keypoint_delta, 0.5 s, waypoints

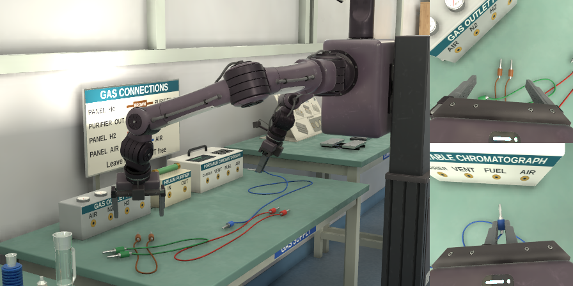R 168 501 2266, -39 91 16, 39 0 92, 14. L -206 475 1612, -5 91 42, 99 0 12, 110. Base. Camera 1307, 0 17 98, 100 0 0

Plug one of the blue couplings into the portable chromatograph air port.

R480520564510499527505499499 L500500500499501500499500500 B500500500
